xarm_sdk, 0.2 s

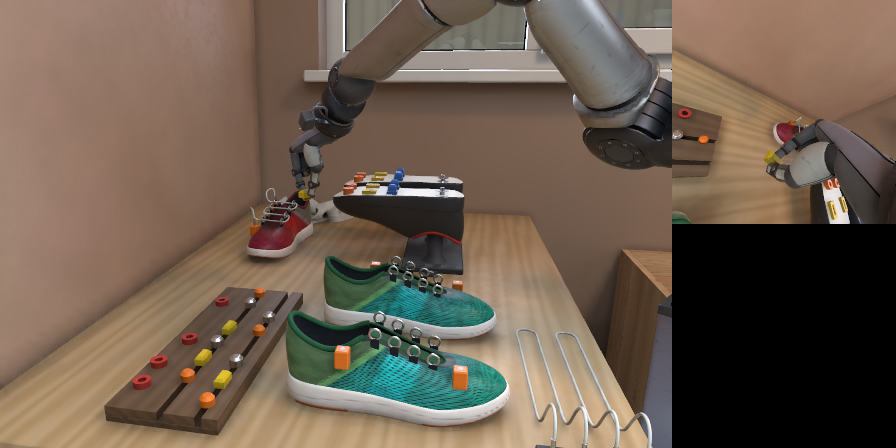R 274 -580 191, 0 0 -100, -5 -100 0, 2, tips 13 29 104, 13 50 106, 6 38 53, -8 35 47. Base. Camera 855 112 382, -66 -70 -27, -73 68 0
arm.set_servo_cartesian([273.9, -580.2, 190.5, -179.8, 0.0, -2.8])
arm.set_gripper_position(23)
arm.move_thumb(12.6, 29.0, 104.3)
arm.move_index(13.1, 49.6, 105.5)
arm.move_middle(5.9, 38.1, 52.5)
arm.move_ring(-8.1, 35.4, 47.0)
base.move(0.0, 0.0, 0.0)

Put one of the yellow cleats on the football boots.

arm.set_servo_cartesian([221.7, -589.9, 224.9, -180.0, 0.2, -19.3])
arm.set_gripper_position(0)
arm.move_thumb(13.5, 39.5, 101.0)
arm.move_index(15.0, 37.3, 100.9)
arm.move_middle(5.9, 38.2, 52.3)
arm.move_ring(-8.1, 35.1, 47.3)
base.move(-0.1, -0.1, 0.0)
